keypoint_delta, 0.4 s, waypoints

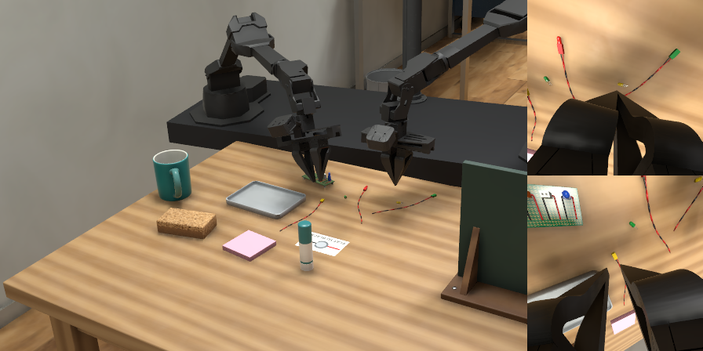R 61 738 1524, 11 91 -39, 79 -32 -52, 15. L 228 738 1480, -6 100 -8, 85 1 -53, 0. Camera 791, -3 43 90, 100 7 0

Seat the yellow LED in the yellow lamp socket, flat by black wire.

R505513494492497491498501500 L510509476495501527494498526
